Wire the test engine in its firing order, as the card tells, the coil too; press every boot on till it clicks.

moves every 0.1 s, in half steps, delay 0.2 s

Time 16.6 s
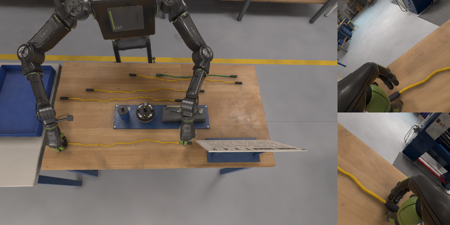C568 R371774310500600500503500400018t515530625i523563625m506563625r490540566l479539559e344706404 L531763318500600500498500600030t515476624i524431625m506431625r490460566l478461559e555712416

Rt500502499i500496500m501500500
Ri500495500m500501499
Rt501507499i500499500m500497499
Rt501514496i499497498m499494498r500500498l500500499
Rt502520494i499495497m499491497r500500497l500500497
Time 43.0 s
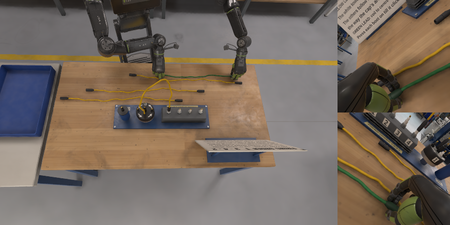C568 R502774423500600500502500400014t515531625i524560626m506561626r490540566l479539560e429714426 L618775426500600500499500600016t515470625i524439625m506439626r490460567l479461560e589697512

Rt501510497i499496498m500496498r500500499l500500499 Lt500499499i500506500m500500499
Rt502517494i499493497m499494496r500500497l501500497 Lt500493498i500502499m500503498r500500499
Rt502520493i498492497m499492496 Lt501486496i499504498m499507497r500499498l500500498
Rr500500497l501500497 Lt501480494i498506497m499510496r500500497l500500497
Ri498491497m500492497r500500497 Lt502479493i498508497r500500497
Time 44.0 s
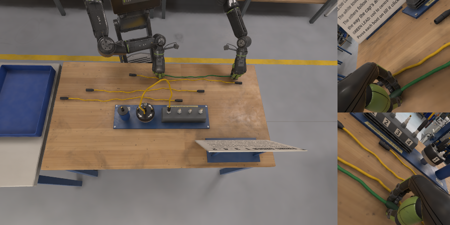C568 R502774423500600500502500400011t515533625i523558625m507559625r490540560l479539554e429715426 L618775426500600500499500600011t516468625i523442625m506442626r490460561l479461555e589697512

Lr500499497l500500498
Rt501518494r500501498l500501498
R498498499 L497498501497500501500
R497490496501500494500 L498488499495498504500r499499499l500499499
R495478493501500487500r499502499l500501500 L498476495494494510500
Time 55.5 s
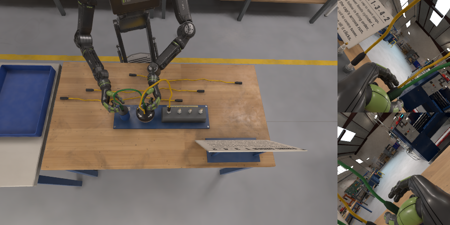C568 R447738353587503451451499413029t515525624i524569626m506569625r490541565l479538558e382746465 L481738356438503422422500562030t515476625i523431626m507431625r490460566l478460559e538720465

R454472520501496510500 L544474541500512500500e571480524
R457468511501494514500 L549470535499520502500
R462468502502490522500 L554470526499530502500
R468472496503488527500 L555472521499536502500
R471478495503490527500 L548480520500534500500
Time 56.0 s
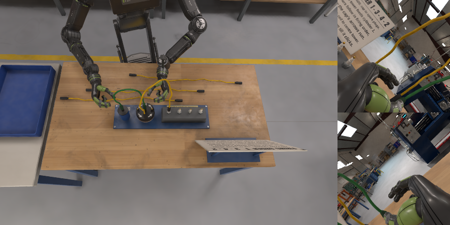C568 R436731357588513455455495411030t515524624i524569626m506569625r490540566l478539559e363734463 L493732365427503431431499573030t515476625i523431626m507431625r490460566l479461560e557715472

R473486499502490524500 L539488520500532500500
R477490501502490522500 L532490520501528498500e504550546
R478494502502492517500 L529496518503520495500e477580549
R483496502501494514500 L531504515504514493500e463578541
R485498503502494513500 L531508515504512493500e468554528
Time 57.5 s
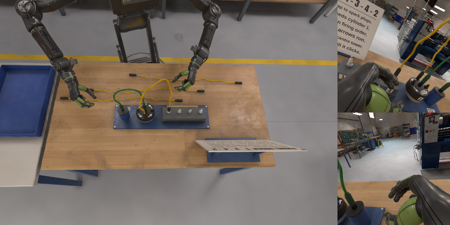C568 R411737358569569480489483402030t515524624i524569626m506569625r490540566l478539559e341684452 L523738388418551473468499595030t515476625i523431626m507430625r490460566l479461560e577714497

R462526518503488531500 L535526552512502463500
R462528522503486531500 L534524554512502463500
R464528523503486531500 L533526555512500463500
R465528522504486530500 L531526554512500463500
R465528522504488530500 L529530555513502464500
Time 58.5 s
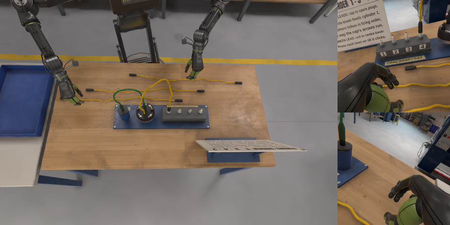C568 R389755370523597496519491402030t515524624i524569626m506569625r490540566l478539559e339681456 L542756416471595490470500595030t515476625i523431626m507430625r490460566l479461560e586704512

R485530515503488527500 L508534530512500466500e494506483
R492524509502492522500 L504524518508502473500
R497516505500494516500 L501514510505502482500
R500506504 L502508505503500490500
R501500503
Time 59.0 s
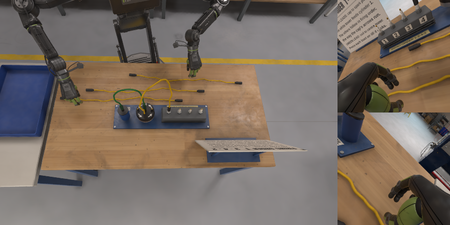C568 R384763373501600500529500404030t515524624i524569626m506569625r490540566l478539559e340682454 L545763423498600499470500596030t515476625i523431626m507430625r490460566l479461560e585706509

hold
hold
hold
B503502494
B510505479
B519510462
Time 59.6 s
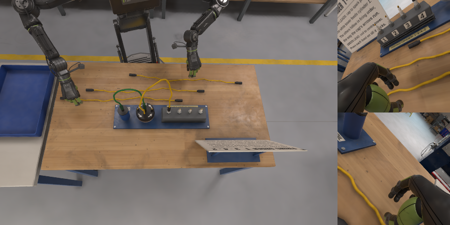C568 R384764373501600500529500404030t515524624i524569626m506569625r490540566l478539559e340682454 L545764423500600500471500596030t515476625i523431626m507430625r490460566l479461560e585706508

B527513448
B531515440
B532516437
B530515442
B524512452
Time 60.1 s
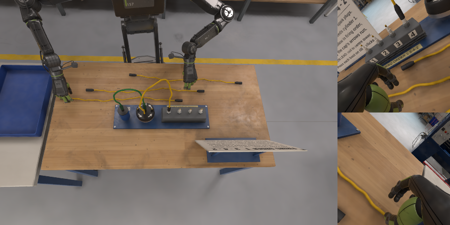C568 R368764378500600500510500401030t515524624i524569626m506569625r490540566l478539559e340682466 L536764395500600500490500599030t515476625i523431626m507430625r490460566l479461560e591706472

B516508467
R498496508 B507503485
hold
hold
hold
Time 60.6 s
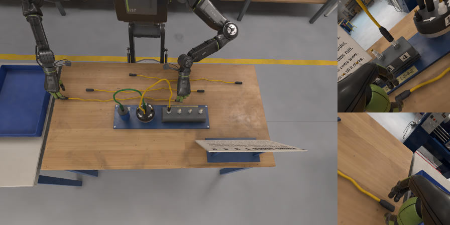C568 R359764382500600500500500400030t515524624i524569626m506569625r490540566l478539559e341682473 L528764382500600500500500600030t515476625i523431626m507430625r490460566l479461560e591706452

hold
hold
hold
hold
hold
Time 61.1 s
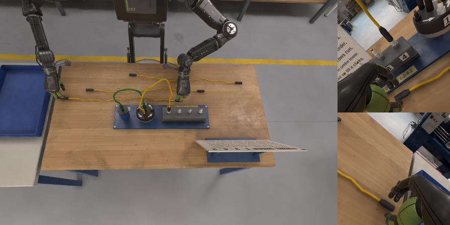C568 R359764382501600500500500400030t515524624i524569626m506569625r490540566l478539559e341682473 L528764382500600500500500600030t515476625i523431626m507430625r490460566l479461560e591706452

R504502497t500502500i499497500m500498500 L500506500t500497499i500503499m500502499
R505510491t501511498i499493498m500494498r500500498l501500499 L498516495t501487497i500507498m499506498r500499498l500499498
R505520487500498500500t500505499i500496499m500497499r499500500l501500500 L498526492t501496499i500503499m500502499r500499500l500499500
R503524486t501513497i499494498m500493498r500500498l500500498 L498532492t501488497i499506499m500505499r500500498l500500499
R503524490t499495501i500503501m500502501r500500501l500500501 L499530497t499504501i500499501m500500501r500500501l500501501
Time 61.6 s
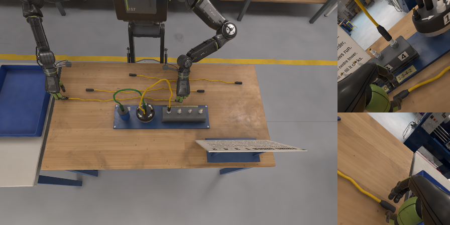C568 R360766380501600500500500400018t516531623i523564624m506565624r490540565l479539559e342683470 L527767381500600500500500600018t516468623i523436624m506434624r490459565l479460559e590708452

R502522497 L500524500t500496500i500502500m500503500r499500500l500500499
R503520502t499492502 L501520503t499507502i501497501m500498501r500500501l500500501
R501516503 L501518503500500500500i501498501m500499501r500500501
R501510503 L502512501
R502504501 L502506501
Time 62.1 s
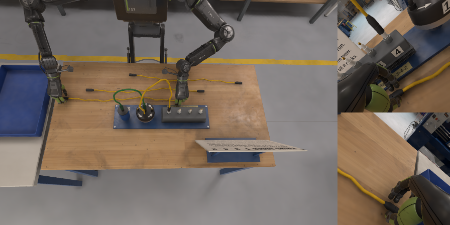C568 R360773379501600500501500400025t515527624i523567625m506567625r490540566l479539560e343685466 L527774380500600500500500600020t515470624i524435625m506435625r490460566l478461559e588711452

R502500501
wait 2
Rt500505500i500495500m500495500 L502502501t500495500i500506499m500504500
hold
Rt500505500i500495500m500495500 Li500506500m500504500
Rt500505500i500495500m500495500 Lt501495500i500504500m500505500
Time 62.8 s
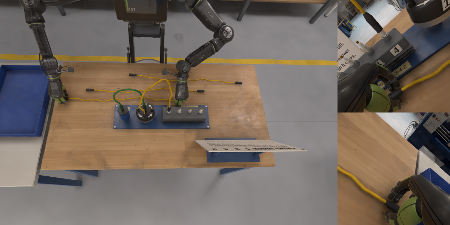C568 R360774379501600500500500400020t515528624i523564625m506564625r490540566l479539560e343685466 L527775380500600500500500600017t514470624i524438625m506438625r490460566l478461560e588712452

Rt500505500i500495500m500495500 Lt501500500i499505500m500499500
Rt500501500i500494500m500499500 Lt501496499i499501499m500501499
R502500501t500505498i500498499m500498499 Lt501489497i499503499m500504498r500500498l501500498
Rt501512496i499496498m500495498r500500498l500500498 Lt502482494i499506497m500508497r500500497
Rt502519494i499494497m499493497r500500497 Lt502481494i499508497r500500497l501500497
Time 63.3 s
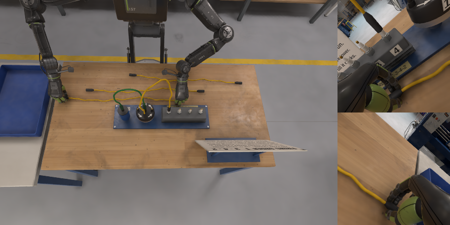C568 R360773379501600500501500400013t515530625i524558626m506560626r490540566l479539560e343685466 L527775380500600500500500600014t514470625i524442625m506440625r490460566l478461560e587712451

Rt502519494i498492497m499492496r500500497l501500497 Li498508497m499508497r500500497
Rr500500497 Lr500500497l501500497
Rr500500497l501501498 Lr500500497
R502496501r500500497l501501498 L503498502499500502500r500500497l500500498
R500490500500500496500 L503490502501500507500r500499497l500500498
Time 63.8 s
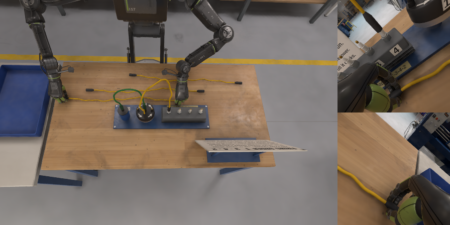C568 R360774379501600500501500400011t515533624i523558625m506559625r490540562l479539556e343685466 L527775380500600500500500600011t515467624i523442625m506441625r490460561l479461555e587712451

R499478502499500486500r500501497l500500498 L504480500500500516500
R497466501499500477500 L506466501499500527500r500499498l500499498
R498458499497500473500r500501497l500500498 L508460502498500533500
R499456497496500470500 L507458499498500536500
R499460497497502469500 L506458497497500537500r499499499l500499499
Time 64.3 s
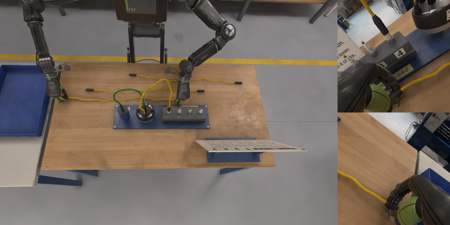C568 R360769378513599500501499400011t515533624i523559625m506559625r490541558l479540553e342684469 L527770380485599500500500600011t515467624i523442625m506441625r490459557l479460552e592708456

R501460494495502468500r499501499l500501499 L507460495497500537500
R504460493493502468500 L509464496497500537500
R506462494493504468500 L509464496496498537500
R511464497493504468500 L506464497495498538500e515476518
R518466496493504468500 L508468498495498538500
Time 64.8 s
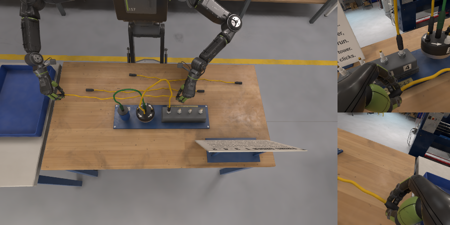C568 R361758376541591494498494400011t515533624i523559625m506559625r490542556l478541551e341684472 L527760379452588498499502600011t515467624i523442625m506441625r490458556l478459551e598702463

R528468495492506470500 L509468496496496537500
R540470495492506470500 L508472498494494536500t501483494r500499499l500499500
R546472496493508471500 L508474498493494533500
R547476499493508475500 L510480499495492529500
R548480500492506477500 L507482499496492528500
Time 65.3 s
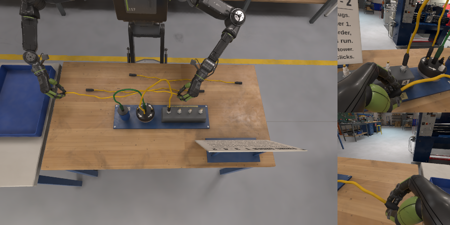C568 R369750374564575485491488401011t515533624i523559625m506559625r490542556l478541551e341686474 L528751377426567492494506600011t514467624i523442625m506441625r490457556l478458551e601698468

R555482501492506477500 L504482500494492527500
R562482500494508478500 L507482499493492528500
R572480499493510475500 L507482499493488528500
R586480498492512473500 L509482500492484530500
R594480500492514473500 L509480500491482529500
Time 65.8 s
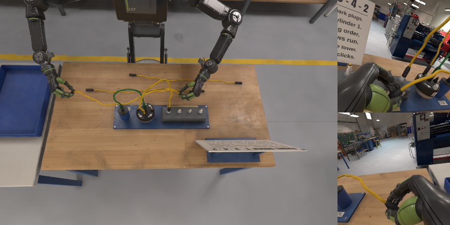C568 R384744373577559476481485403011t515533624i523559625m506559625r490542556l478541551e342695478 L530745376413545482484508598011t514467624i523442625m506441625r490457556l478458551e599710476

R598480502491516475500 L510484503492480527500
R600482501491516475500t501517494i499491497m500493497r500501500l500501499 L510484503492476527500
R600484501491516475500e538580498 L508486502494474524500
R600486501493518475500e539570488 L508486502494472522500
R602484502493520475500e546570480 L506486501494470519500
